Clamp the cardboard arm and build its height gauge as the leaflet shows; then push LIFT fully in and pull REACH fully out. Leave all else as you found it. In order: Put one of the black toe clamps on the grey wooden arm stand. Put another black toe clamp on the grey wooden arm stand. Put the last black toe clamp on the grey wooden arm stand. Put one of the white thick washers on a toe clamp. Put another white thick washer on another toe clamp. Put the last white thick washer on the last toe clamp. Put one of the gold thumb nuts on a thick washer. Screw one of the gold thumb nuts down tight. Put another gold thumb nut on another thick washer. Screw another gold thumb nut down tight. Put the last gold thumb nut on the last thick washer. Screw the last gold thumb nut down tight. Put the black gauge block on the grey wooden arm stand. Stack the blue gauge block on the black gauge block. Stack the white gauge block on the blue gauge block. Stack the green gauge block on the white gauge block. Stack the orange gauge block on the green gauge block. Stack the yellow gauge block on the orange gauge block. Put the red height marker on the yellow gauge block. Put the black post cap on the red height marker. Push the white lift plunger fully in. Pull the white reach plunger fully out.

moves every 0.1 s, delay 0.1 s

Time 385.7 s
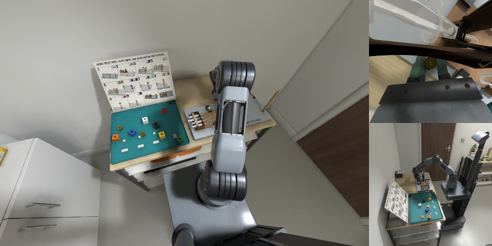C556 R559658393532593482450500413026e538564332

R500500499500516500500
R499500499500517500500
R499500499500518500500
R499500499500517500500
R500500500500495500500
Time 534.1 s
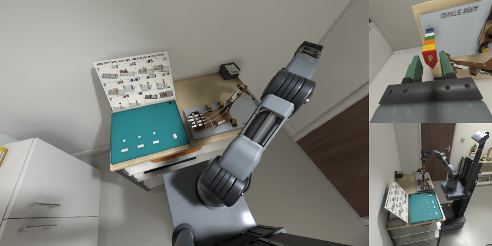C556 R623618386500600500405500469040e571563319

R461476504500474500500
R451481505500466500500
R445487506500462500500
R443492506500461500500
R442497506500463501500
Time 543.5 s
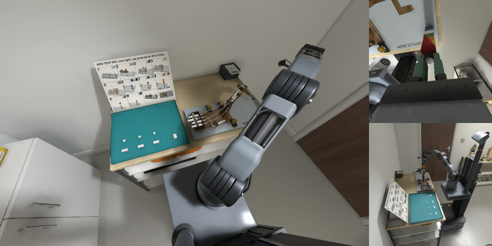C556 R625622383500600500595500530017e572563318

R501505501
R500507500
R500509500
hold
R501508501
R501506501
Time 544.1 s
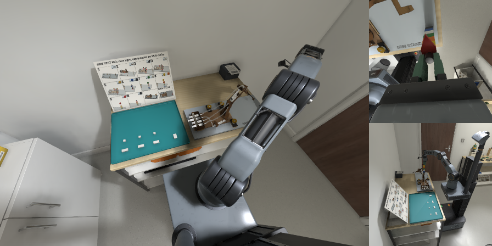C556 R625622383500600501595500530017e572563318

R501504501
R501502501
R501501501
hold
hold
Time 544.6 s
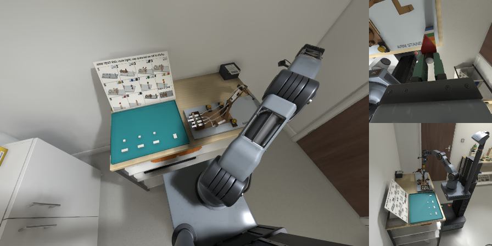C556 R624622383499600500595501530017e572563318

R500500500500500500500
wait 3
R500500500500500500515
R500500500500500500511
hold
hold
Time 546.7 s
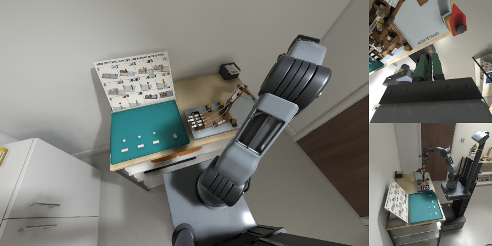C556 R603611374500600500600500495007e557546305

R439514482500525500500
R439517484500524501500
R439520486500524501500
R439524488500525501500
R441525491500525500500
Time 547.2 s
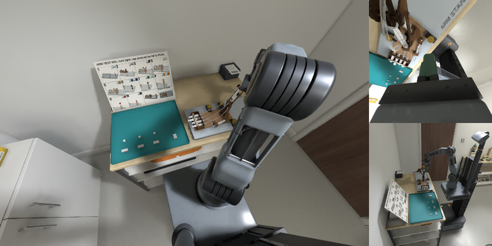C556 R568621363500600500585500448000e540537290

R443527494500525500500
R443529496500526501500
R442531499500527501500
R444532501500527501500
R447532503500524501500
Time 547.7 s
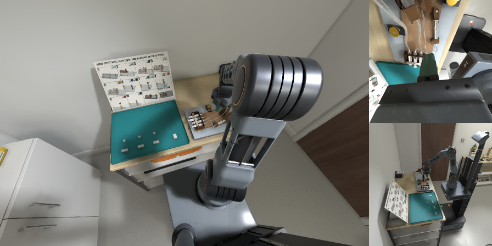C556 R538636360501600500552500415000e533537292

R452529505500519501500
R462523505500512501500
R474516504
R487507502
hold
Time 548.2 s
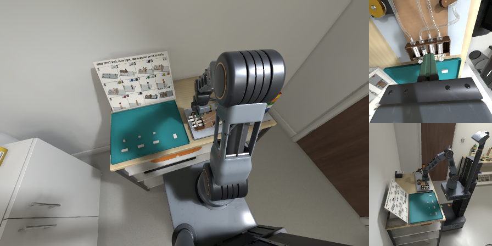C556 R519647361500600499530499405000e529540300

hold
R500500501500501500500
hold
hold
R491504492
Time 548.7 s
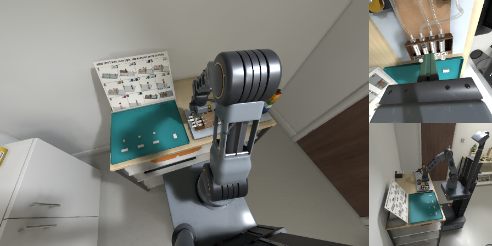C556 R518648361500600500529500404000e528540301

R481508484
R471512476501500500500
R468516472
R475522478
R488524489
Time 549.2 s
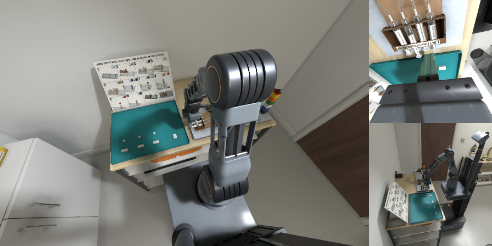C556 R508653352500600500529500404000e524540298

R499520497
R505511500
R507504501
R506501502
R506500502
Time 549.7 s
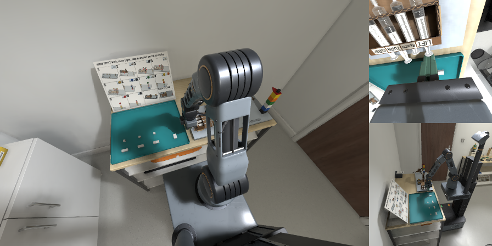C556 R507661349500600500529500404000e522542303

R507500502
R507500502
R506500502
R505500502
hold
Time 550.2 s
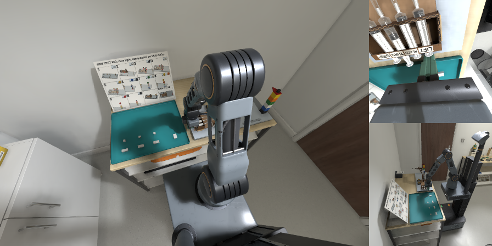C556 R509661350500600500529500404000e524542304

hold
hold
R499499500
R496495500500500500500
R496487502498500506500
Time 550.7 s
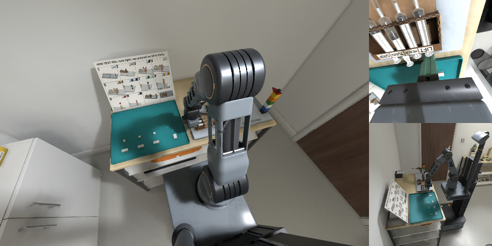C556 R508660350499600500529500404000e523542303

R498481506496500513500
R502483511494500521500
R503490514493500526500
R502499512494500522500
R500506508496500515500
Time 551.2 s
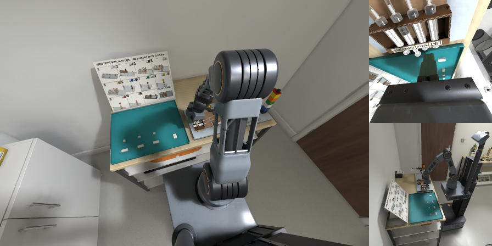C556 R508653355468594491529500404000e529541304

R499510503498500507500
R501509501
R501505500
R500502500500500500500
hold
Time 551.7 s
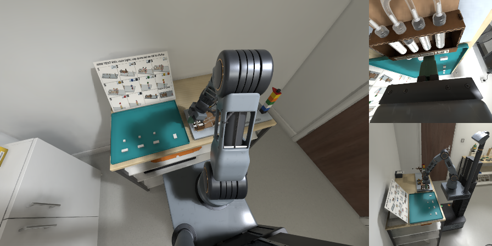C556 R508656356459591488529500404000e531545310

hold
R498502499
R495502498
R493502498
R493502498
R493502498
R492502498
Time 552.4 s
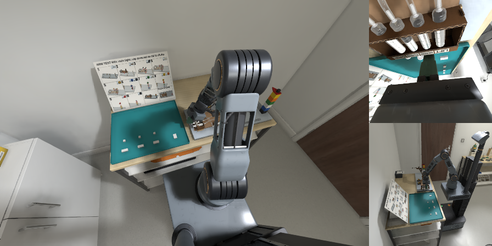C556 R506657356460591488529500404000e530545310

R492502498
R493502498
R493502498
R493502498
R494502498
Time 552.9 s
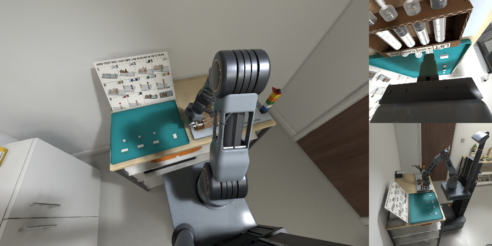C556 R503657355460591488529500404000e529544310

hold
hold
R497494499
R498485500500500499540
R505472503503500492540
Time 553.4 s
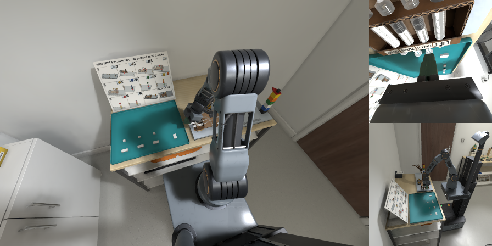C556 R502655354460591488529500404000e529543307

R512461507505500484540
R515454510506500478540
R516453512506500476540
R514461510505500480540
R510473506504500486540
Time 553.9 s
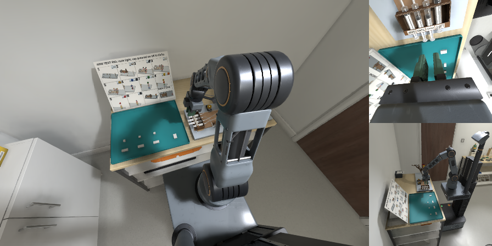C556 R508636358487599496529500404020e529537293

R506487503502500493540
R502496502501500497540
R500500501500500499540
R500501500500500500538
hold
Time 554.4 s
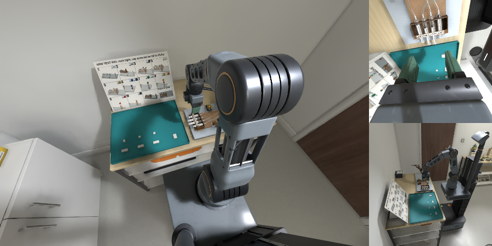C556 R511629360500600501529500404065e528536289

hold
hold
hold
hold
hold
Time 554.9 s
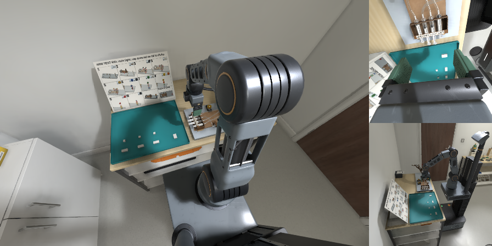C556 R511629360500600501529501404094e529536289

hold
hold
hold
hold
hold
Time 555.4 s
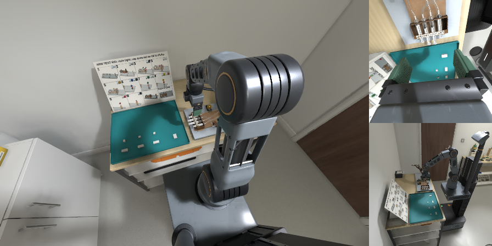C556 R511629360500600501529501404094e529536289

hold
hold
hold
hold
hold
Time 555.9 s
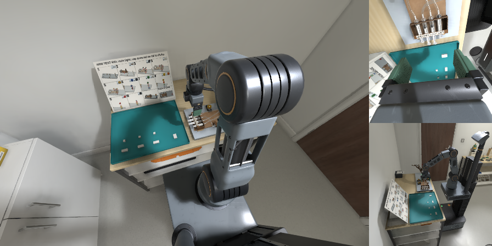C556 R511629360500600501529501404094e529536289

done
